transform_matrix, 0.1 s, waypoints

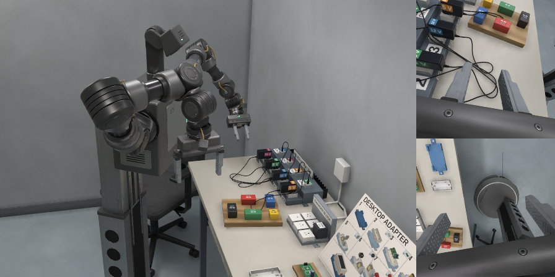R 330 -350 501, 0 0 -100, -77 -64 0, 110. L 239 554 193, 42 -70 -57, -86 -51 0, 40. Base. Camera 716 -1465 1179, -28 86 -43, 95 31 1
right matrix: 0.643 -0.766 -0.002 0.330 -0.766 -0.643 0.000 -0.350 -0.001 0.001 -1.000 0.501; gripper: 0.110
left matrix: 0.290 -0.860 0.420 0.239 -0.495 -0.511 -0.703 0.554 0.819 -0.004 -0.574 0.193; gripper: 0.040
base: 0.000 0.000 0.000

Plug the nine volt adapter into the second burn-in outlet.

done
